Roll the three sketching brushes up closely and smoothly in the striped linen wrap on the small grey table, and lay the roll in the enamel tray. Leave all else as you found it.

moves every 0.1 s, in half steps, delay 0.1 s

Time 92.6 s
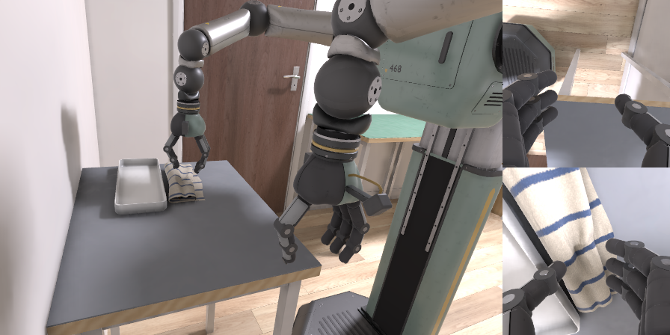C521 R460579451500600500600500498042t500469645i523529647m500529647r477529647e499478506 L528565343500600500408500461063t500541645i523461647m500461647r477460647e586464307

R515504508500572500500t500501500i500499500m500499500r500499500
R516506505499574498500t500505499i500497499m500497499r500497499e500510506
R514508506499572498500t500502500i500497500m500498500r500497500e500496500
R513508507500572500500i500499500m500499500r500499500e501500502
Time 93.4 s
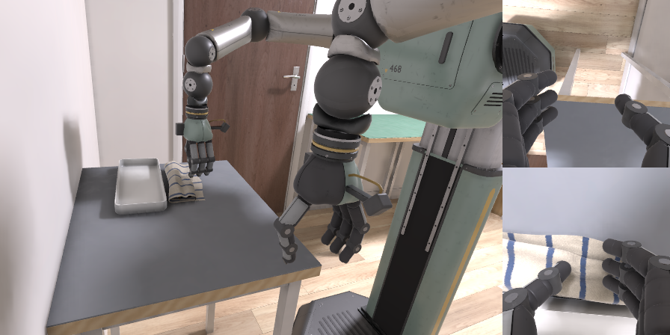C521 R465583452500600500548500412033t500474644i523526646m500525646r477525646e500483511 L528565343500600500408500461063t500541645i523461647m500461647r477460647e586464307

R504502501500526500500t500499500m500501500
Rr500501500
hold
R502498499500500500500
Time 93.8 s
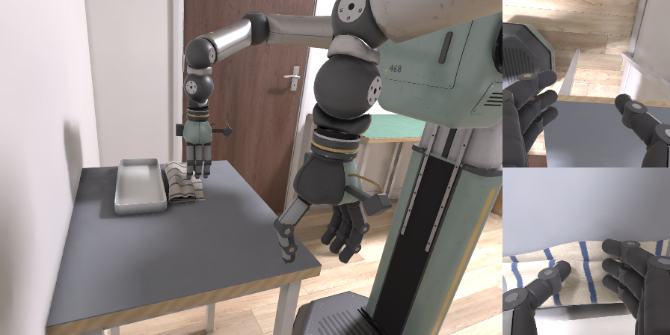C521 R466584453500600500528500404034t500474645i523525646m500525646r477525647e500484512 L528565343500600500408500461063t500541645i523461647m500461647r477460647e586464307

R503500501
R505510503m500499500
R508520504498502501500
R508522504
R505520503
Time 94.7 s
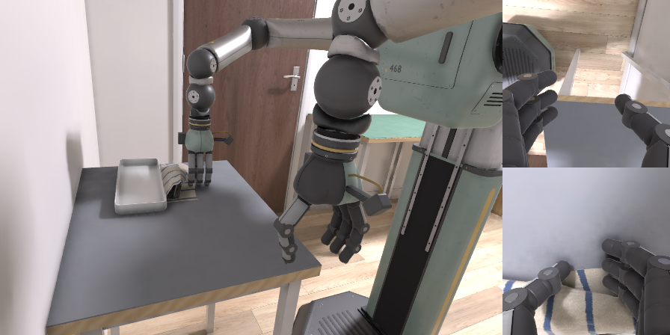C521 R467590453500600499526499403033t500474645i523525646m500525646r477525647e501488512 L528565343500600500408500461063t500541645i523461647m500461647r477460647e586464307

hold
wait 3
R502502499
R502504499t500499501
Ri500501500
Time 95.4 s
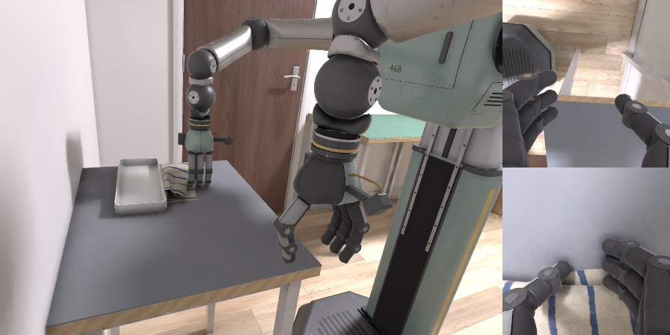C521 R467590453500600499526499403034t500473645i523525646m500525646r477525647e500488512 L528565343500600500408500461063t500541645i523461647m500461647r477460647e586464307

R501504502499500498500t500503500i500497500m500497500r500496500
Rt500505500i500496500m500495500r500495500
Rr500495500
Rt500504500i500496500m500495500r500495500
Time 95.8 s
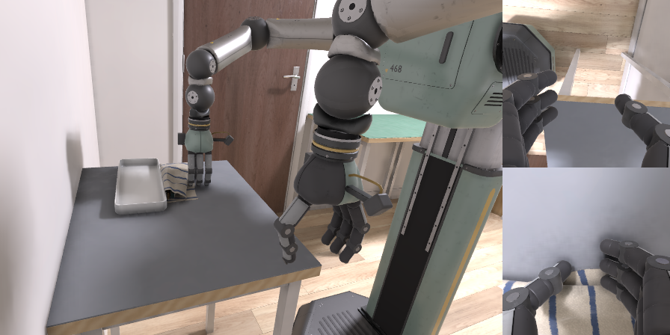C521 R467590453500600499526499403029t500475645i523523646m500521646r477522647e500488512 L528565343500600500408500461063t500541645i523461647m500461647r477460647e586464308

Rt500505500i500496500m500495500r500495500
Ri500496500m500495500r500495500
R504502499t500505500i500496500m500495500r500495500
Rt500505500i500496500m500495500r500495500
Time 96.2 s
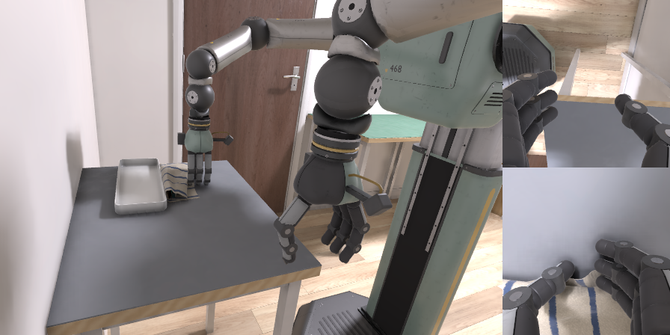C521 R467590453500600499526499403020t500478645i523518646m500516646r477517647e500488512 L528565343500600500408500461063t500541645i523461647m500461647r477460647e586464308

Rt500505500i500496500m500495500r500495500
Rt500505500i500496500m500495500r500495500
Rt500505500i500496500m500495500r500495500
Rt500505500i500496500m500495500r500495500
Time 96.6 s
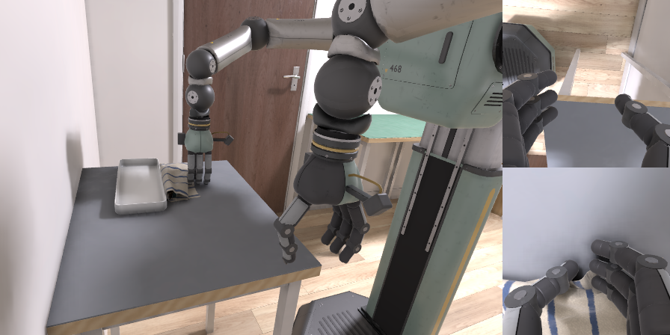C521 R467590453500600499526499403010t500483645i523514646m500510647r477511647e500488512 L528565343500600500408500461063t500541645i523461647m500461647r477460647e586464307

Rt500505500i500496500m500495500r500495500
Rt500505500i500496500m500495500r500495500
Rt500505500i500496500m500495500r500495500
Rt500505500i500496500m500495500r500495500
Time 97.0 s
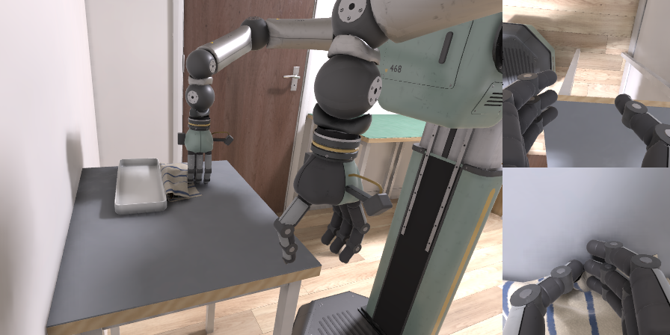C521 R467590453500600499526499403000t500488645i523509646m500505647r477506647e500488512 L528565343500600500408500461063t500541645i523461647m500461647r477460647e586464307

Rt500505500i500496500r500495500
R502504499t500505500i500496500
Rt500506499i500496500
Rt500507499i500495500
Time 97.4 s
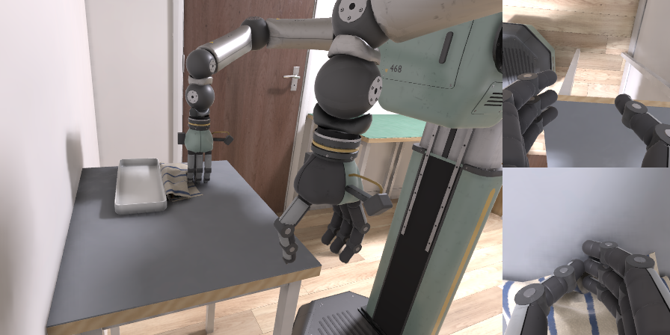C521 R467590453500600499526499403000t500490646i523505646m500504648r477501647e500488512 L528565343500600500408500461063t500541645i523461647m500461647r477460647e586464307

Rt500507499
R504504499t500507499
R504504499t500506497m500494497r500499499
Rt500510495i500497498m500491496r500496498
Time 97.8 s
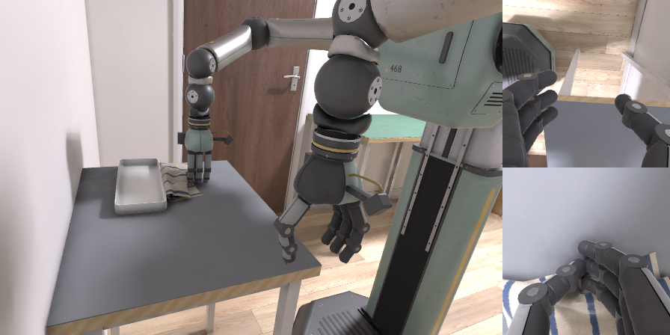C521 R467590453500600499526499403000t500492646i523501646m500505649r477500647e500488512 L528565343500600500408500461063t500541645i523461647m500461647r477460647e586464308

Rt500515492i500494497m500489495r500494497
R503502501m500488495
Rt500515493
Rt500514493r500498499
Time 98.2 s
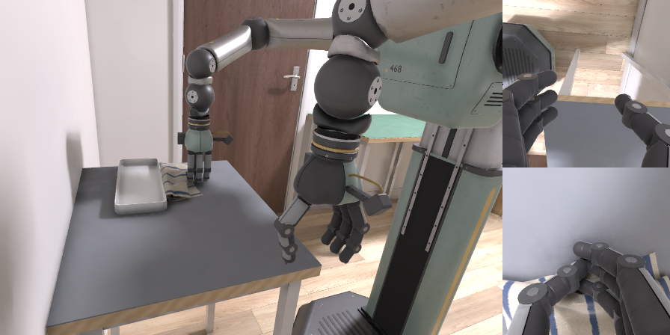C521 R467590453500600499526499403000t500493645i523496644m500505648r477495644e500488512 L528565343500600500408500461063t500541645i523461647m500461647r477460647e586464307

R504502499
hold
hold
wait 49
R507476502t500513494i500501500m500489495r500501500
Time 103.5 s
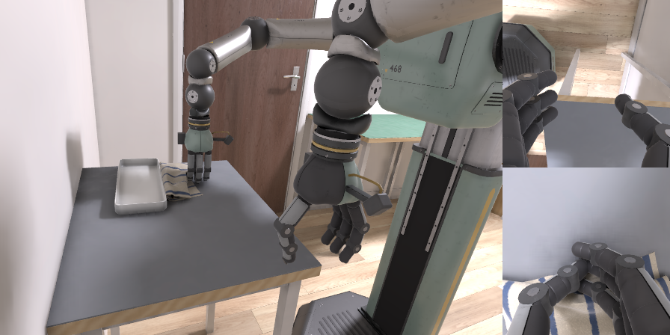C521 R467590453500600498526498403000t500494645i523495644m500505648r477494644e500488512 L528565343500600500408500461063t500541645i523461647m500461647r477460647e586464307

R511452496500492500500t500509496i500503501m500491496r500503501
R522444470497452499500t500500499i500510503m500498498r500511503e495456483
R535454443499414496500t500492500i500515503m500504498r500517503e487446452
R543470422499408498500t500489500i500516502m500508498r500518502
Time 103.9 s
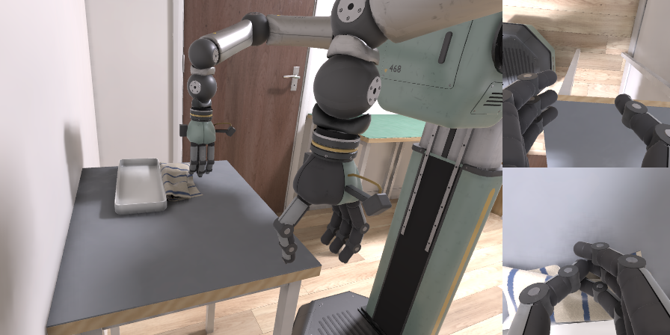C521 R469582451501600498540497408000t500494645i523498645m500507649r477497645e500483512 L528565343500600500408500461063t500541645i523461647m500461647r477460647e586464307

R546486411499418498500t500488500i500515501m500510499r500516501
R544496407499424496500t500487500i500514500m500512500r500513500
R543496407499424496500t500487500i500513500m500512500r500512500
R545496409497424497500t500487500i500512500m500512500r500512500e501484403
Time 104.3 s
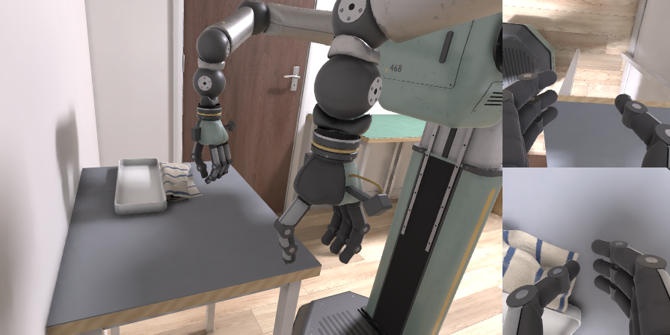C521 R478578432504600499587496451017t500482645i523517647m500517647r477517647e498478496 L528565343500600500408500461063t500541645i523461647m500461647r477460647e586464307

R545494409497428497500t500488500i500512500m500512500r500512500e507486401
R545494409499432498500t500488500i500512500m500512500r500512500
R544496411497434499500
R538496426497442499500
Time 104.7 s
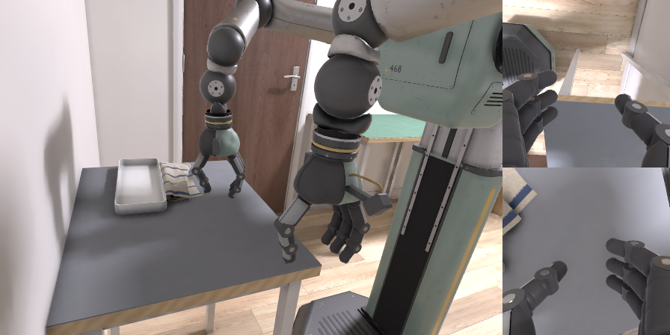C521 R487577412507600502600493504046t500468645i523531647m500531647r477531647e499475476 L528565343500600500408500461063t500541645i523461647m500461647r477460647e586463307

R528496443497452499500
R516498470499472498500
R506498492
hold
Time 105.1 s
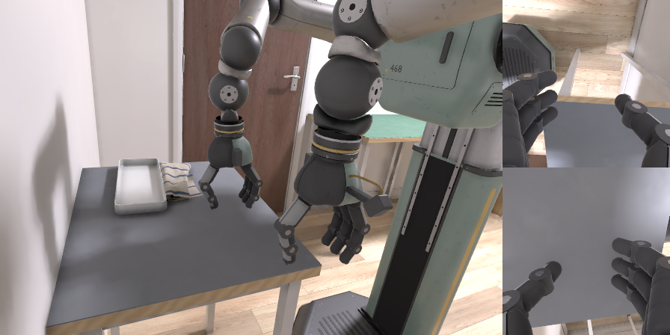C521 R493577398507600503592492538055t500463645i523536647m500536647r477536647e502474462 L528566343500600500408500461063t500541645i523461647m500461647r477460647e586464307

hold
hold
hold
hold
R501498504
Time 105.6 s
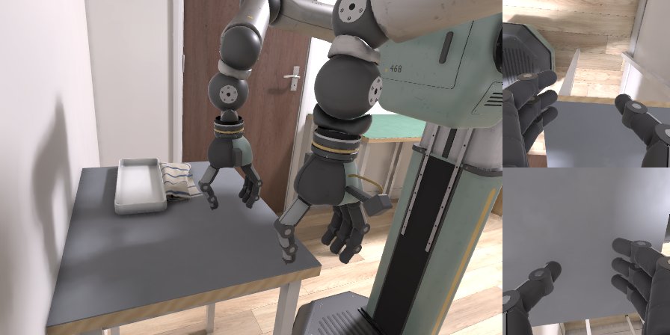C521 R493577398508600503592492538055t500463645i523536647m500536647r477536647e502474462 L528565343500600500408500461063t500541645i523461647m500461647r477460647e586464307

hold
hold
hold
B500497500
B500488500
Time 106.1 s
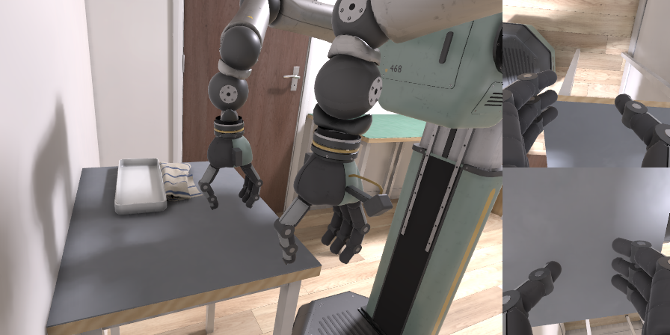C521 R493577399508600503592492538055t500463645i523536647m500536647r477536646e502474462 L528565343500600500408500461063t500541645i523461647m500461647r477460647e586464307

B500475501
R499500509498500501500 B500461501
B500450501
B500443501
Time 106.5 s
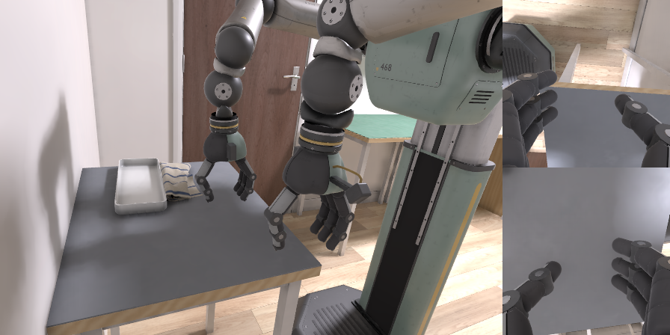C521 R488577409507600503592492538055t500463645i523536647m500536647r477536646e498474471 L523566354500600500408500461063t500541645i523461647m500461647r477460647e582463317

R501498504 B500439502
B500438502
B500439502
B500444501
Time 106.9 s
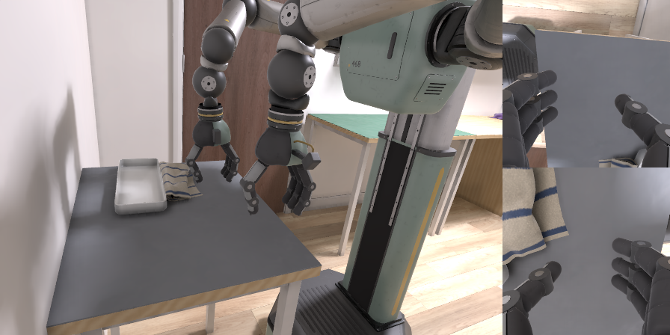C521 R478577434507600503592492539055t500463645i523536647m500536647r477536646e488474495 L514565379500600500408500461063t500541645i523461647m500461647r477460647e573464340

B500451501
B500461501
B500473501
B500486500
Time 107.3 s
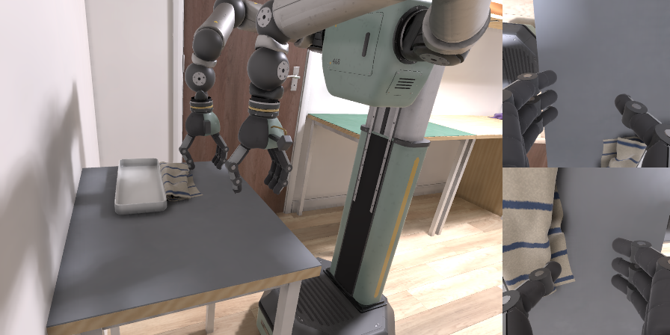C521 R470577452507600503592492539055t500463645i523536647m500536647r477536647e480474514 L506565397500600500408500460063t500541645i523461647m500461647r477460647e565464360

hold
hold
hold
hold
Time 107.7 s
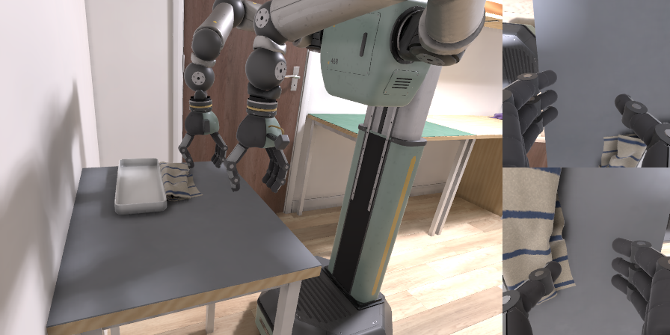C521 R470577453507600503592492539055t500463645i523536647m500536647r477536646e479474517 L506566398500600500408500460063t500541645i523461647m500461647r477460647e564464363

hold
hold
hold
hold
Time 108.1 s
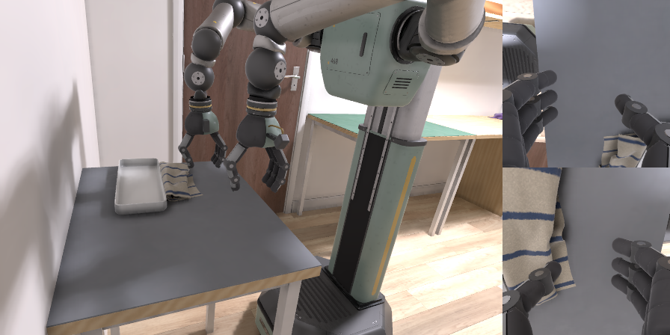C521 R470577454507600503592492539055t500463645i523536647m500536647r477536647e479474517 L505565399500600500408500460063t500541645i523461647m500461647r477460647e564464363

R503500501
R505514503
R506530505
R506540505
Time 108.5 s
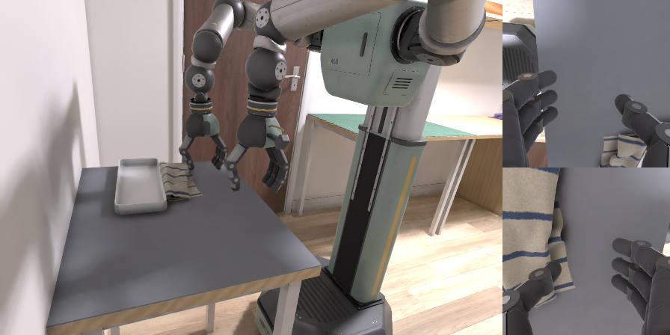C521 R470579454507600503592492539055t500463645i523536647m500536647r477536647e479474517 L506565398500600500408500460063t500541645i523461647m500461647r477460647e564464363

R503544503
R491534497
R481522491
R478510490
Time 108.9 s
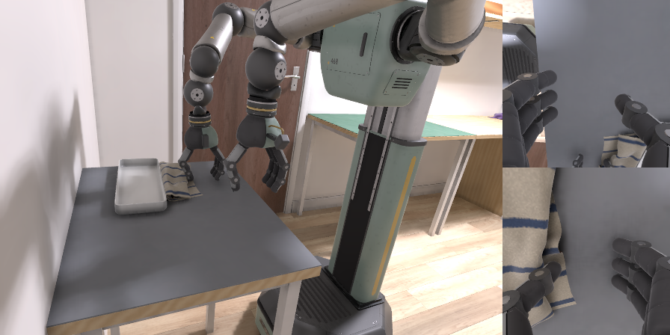C521 R469588453507600503592492539055t500463645i523536647m500536647r477536647e479480515 L505565398500600500408500460063t500541645i523461647m500461647r477460647e564464363

R484504495500502500500
hold
R499498503
hold
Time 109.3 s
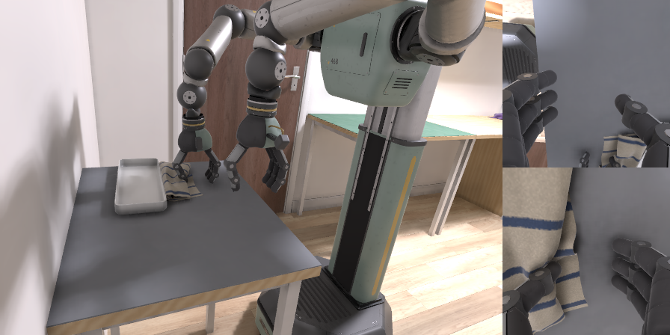C521 R466589452508600503592492538055t500463645i523536647m500536647r477536647e480482512 L505565398500600500408500460063t500541645i523461647m500461647r477460647e564464363

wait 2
R503500501
R503502501
R503504501
R501504504
Rt500499500
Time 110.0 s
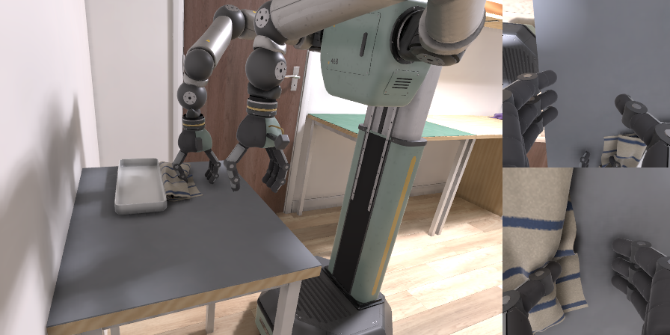C521 R466589452507600503592492538055t500463645i523536647m500536647r477536647e480482512 L506565398500600500408500460063t500541645i523461647m500461647r477460647e564464363

hold
Rt500498500
hold
R506504505
R515504508
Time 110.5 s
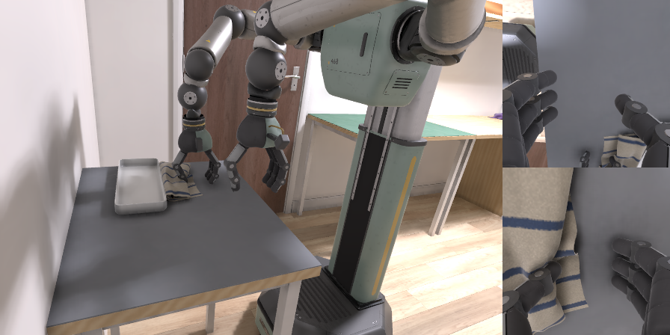C521 R466589452507600503592493538055t500463644i523536647m500536647r477536647e480482513 L506565398500600500408500460063t500541645i523461647m500461647r477460647e564464363

R529504512t500498501
R543504516
R554504519
R559504522t500501500
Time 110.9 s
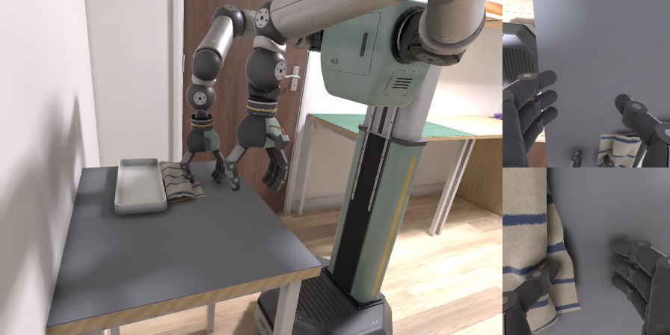C521 R472589453506600503592493538058t500460645i523536647m500536647r477536647e479482515 L506565398500600500408500460063t500541645i523461647m500461647r477460647e564464363

R561504521t500502500
R560504519t500503500
R560504519
R561504521t500504500
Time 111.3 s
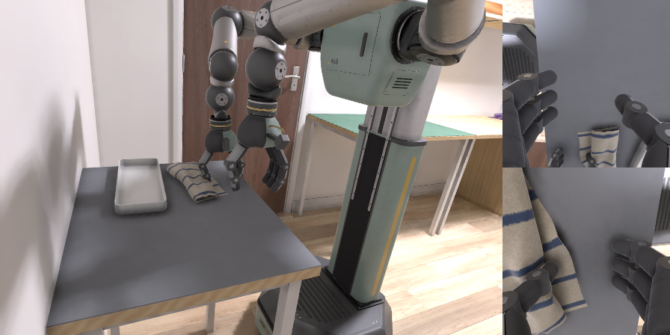C521 R485589456506600503592493538058t500460645i523536647m500536647r477536647e478482519 L506565398500600500408500460063t500541645i523461647m500461647r477460647e564464363

R561504521
R560504519t500504500e500504500 Le496504501
R558502518
R549502516
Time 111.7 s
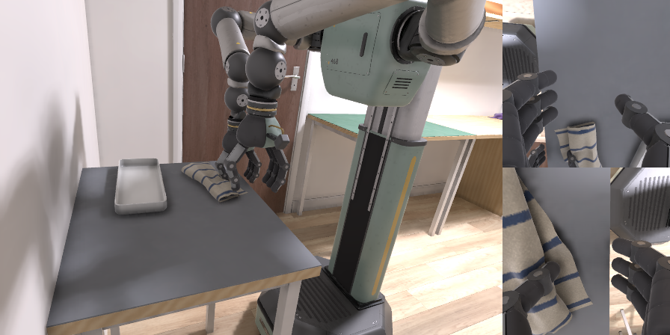C521 R497590460506600503592493538056t500462645i523536647m500536647r477536647e477483520 L505565398500600500408500460063t500541645i523461647m500461647r477460647e564464363

R540504515500500500500
R533508513493500511500
R529514512488500523500
R527516513484500528500
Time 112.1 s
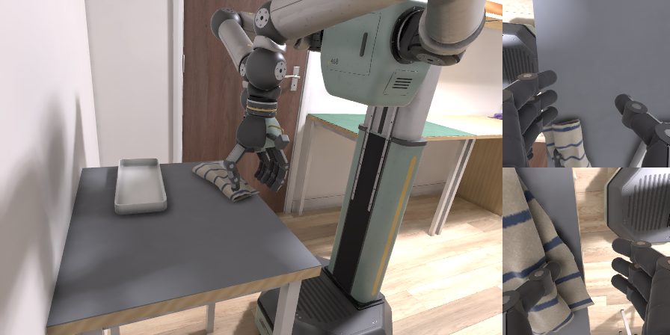C521 R504590462500600499592501538055t500463645i523536647m500536647r477536647e477483521 L505565398500600500408500460063t500541645i523461647m500461647r477460647e564464363

R526516511482500531500
R522516510480502531500
R519516509480502529500
R517516507482502529500
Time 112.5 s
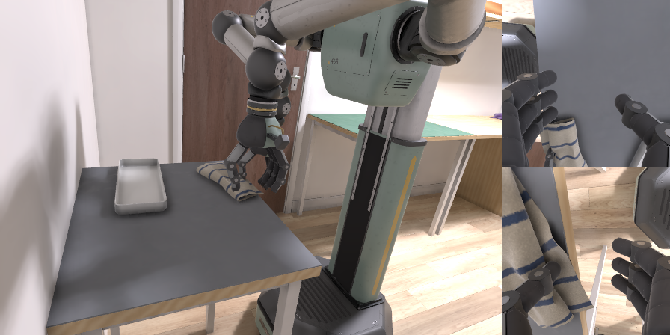C521 R508593463476596486589527536056t500462645i523536647m500536647r477536647e478486516 L506565398500600500408500460063t500541645i523461647m500461647r477460647e564464363

R514516506482502529500e531522438
R514516506480504529500e544520419
R512516505481504527500e556516409
R509510501488502516500t500504500e542510439
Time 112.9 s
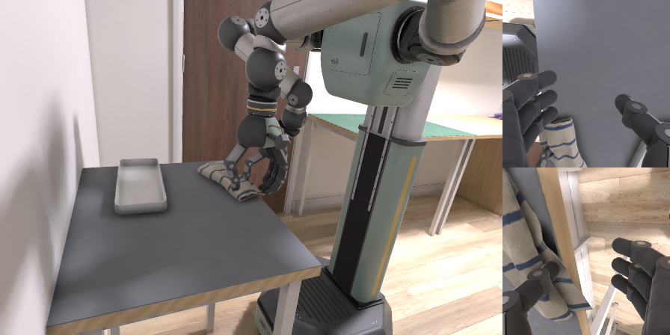C521 R510596463456585473581551528057t500461645i523536647m500536647r477536647e485490503 L505565398500600500408500460063t500541645i523461647m500461647r477460647e564464363

Rt500505500
hold
Rt500506500
R501502504
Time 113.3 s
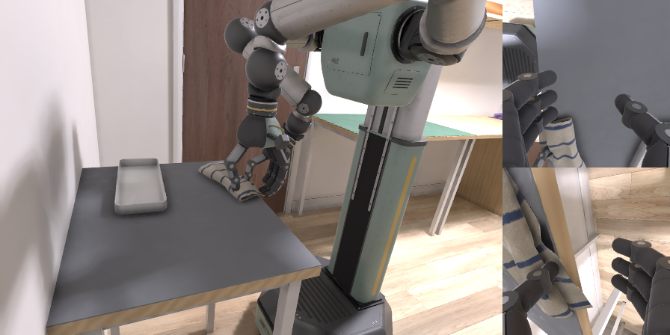C521 R510596463451582470578556526057t500461645i523536647m500536647r477536647e491491494 L505565398500600500408500460063t500541645i523461647m500461647r477460647e564464363

Rt500502500i500498500m500498500r500498500
R499496503t500504500r500499500
R498490501500500500500t500507499i500497500m500497500r500497500
R497490497t500507499i500497500m500497500r500497500
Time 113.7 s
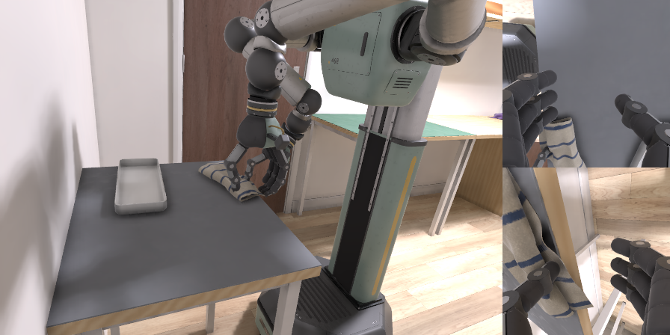C521 R510596463451582471578556526054t500462645i523535647m500534647r477535647e490491494 L506566398500600500408500460063t500541645i523461647m500461647r477460647e564464363

R498492492t500507499i500496500m500496500r500495500
R497494490t500502500r500498500
R497496490t500503501i500495500m500495500r500495500
R497496490t500504501i500495500m500495500r500495500
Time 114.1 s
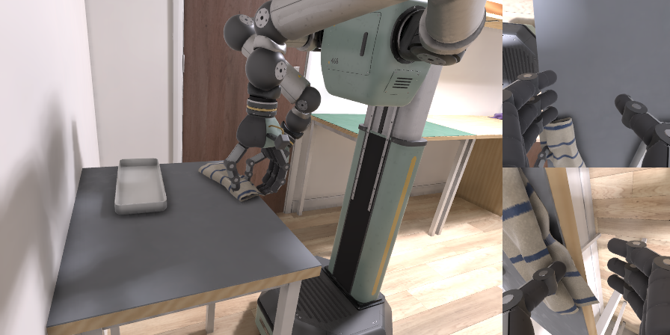C521 R509595461451582470578556526044t500469644i523531647m500531647r477531647e490489495 L506565398500600500408500460063t500541645i523461647m500461647r477460647e564464363

R497494490i500495500m500495500r500495500
R496494493t500505500i500495500m500495500r500495500
R497496497t500503499i500498500m500498500r500498500
R497496499t500508498i500496499m500496499r500496499
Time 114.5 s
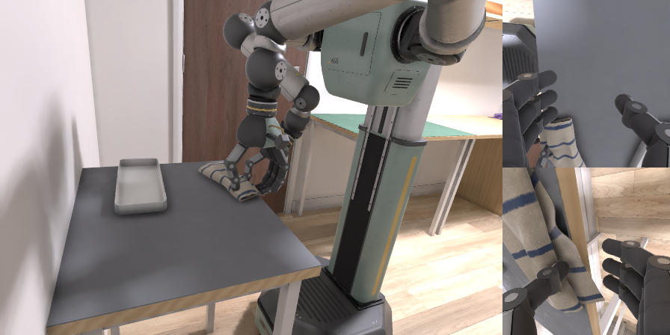C521 R508594458451582470578556526034t500473645i523525647m500525647r477525647e490488495 L505565398500600500408500460063t500541645i523461647m500461647r477460647e564464363

R496494501t500503500i500497500m500497500r500497500
R496494501t500504500i500495500m500495500r500495500
R498496501t500503501
R498496501t500504500i500495500m500495500r500496500
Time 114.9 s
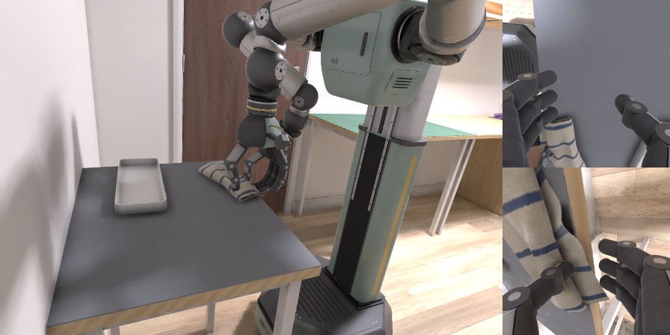C521 R507593458451582470578556526026t500478644i523521646m500521647r477521646e489488496 L505565398500600500408500460063t500541645i523461647m500461647r477460647e564464363

R499496503t500504500i500495500m500495500r500495500
R501494504t500504500i500495500m500495500
R504494505t500504500i500495500m500495500r500495500
R506494505t500504500i500495500m500495500r500495500
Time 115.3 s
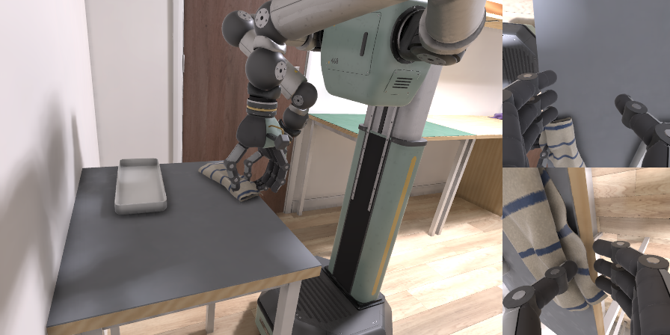C521 R507592458451582470578556526016t500482645i523515646m500515647r477516646e488487497 L505565398500600500408500460063t500541645i523461647m500461647r477460647e564464363

R506496505t500504500i500495500m500495500r500495500
R506496505t500504500i500495500m500495500r500495500e503488491
R506494505t500504500i500495500m500495500r500495500e507484489
Rt500504500i500495500m500495500r500495500e502488493
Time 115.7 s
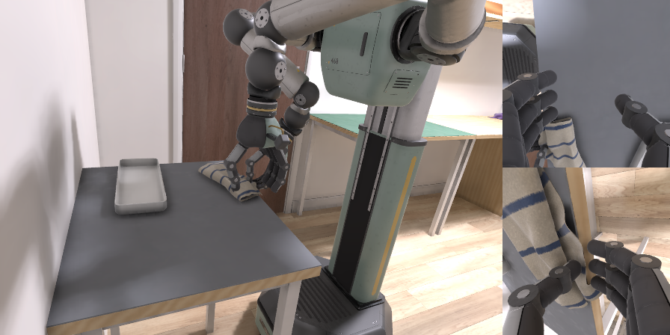C521 R508592459451582470578556526006t500486645i523510647m500510647r477510647e489486495 L505565398500600500408500460063t500541645i523461647m500461647r477460647e564464363

R503494501501500497500t500504500i500495500m500495500r500495500
R499490503507498489500t500504500i500495500m500495500r500495500
R496484501513498481500t500504500i500495500m500494500r500495500
R491478499517498474500t500505500i500495500r500495500
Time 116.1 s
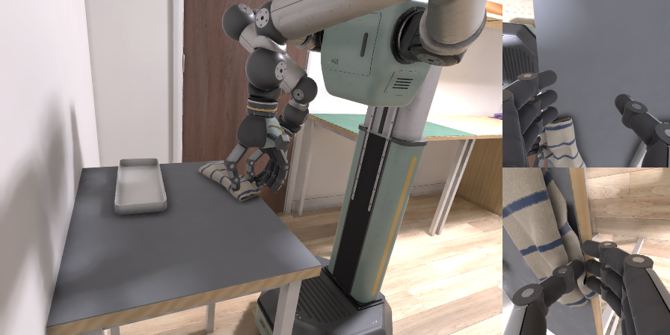C521 R507590459455585473581551529000t500489645i523504647m500506648r477505647e488483497 L506565398500600500408500460063t500541645i523461647m500461647r477460647e564464363

R492474496516496472500t500506500r500496500
R495482497511498482500t500505498i500498499m500494498r500498499
R500492500t500511495i500495498m500490496r500496498
R503498501500500500500t500516492i500493497m500488494r500493497
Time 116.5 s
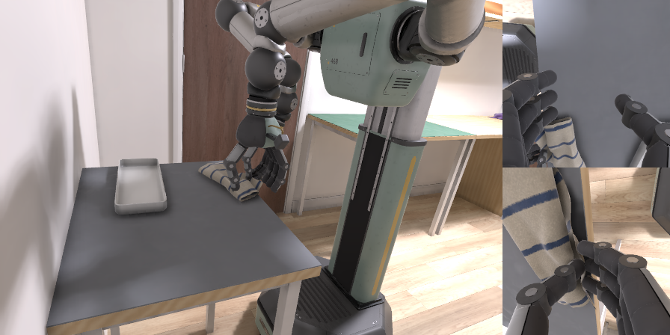C521 R506586458470593482587535534000t500490646i523500646m500506649r477500646e482476508 L505565399500600500408500460063t500541645i523461647m500461647r477460647e564464363

Rt500516492m500487494
hold
hold
hold
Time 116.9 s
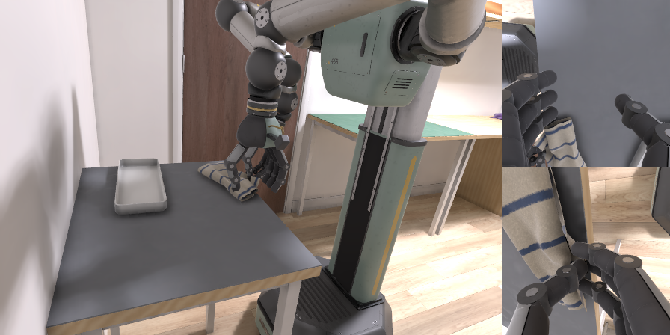C521 R506586458470593481587535534000t500493645i523494644m500508649r477494644e482476508 L506565398500600500408500460063t500541645i523461647m500461647r477460647e564464363

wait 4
R499496503
R491486499503498495500
R481474493506496492500
R474466489508494491500
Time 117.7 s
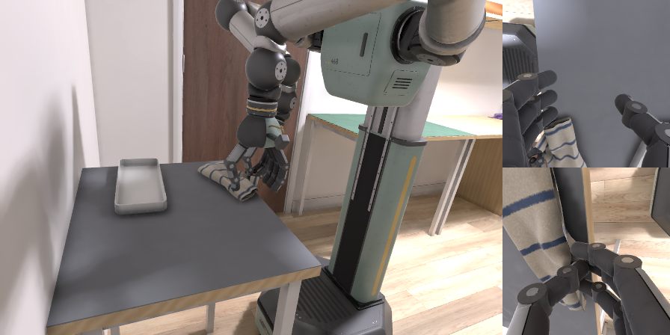C521 R506585458471594482588534535000t500494645i523494644m500508649r477494644e481475510 L506565398500600500408500460063t500541645i523461647m500461647r477460647e564464363

R471462488507494489500
R471460486505496490500
R468460485506496492500
R469462482508494491500
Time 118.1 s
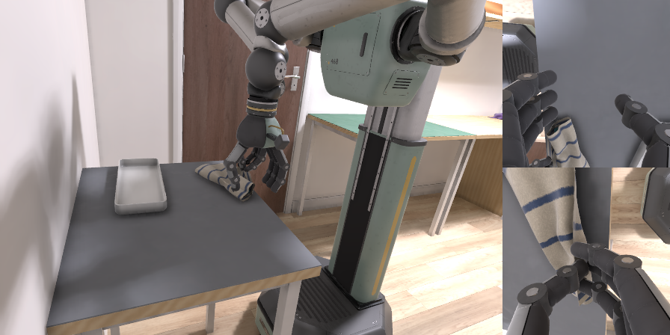C521 R499578455479597486588525539000t500494645i523494644m500508649r477494644e480469516 L505565398500600500408500460063t500541645i523461647m500461647r477460647e564464363

R467464483508494491500e504474505
R469464482508496491500
R469464480508496491500
R467468481505496490500
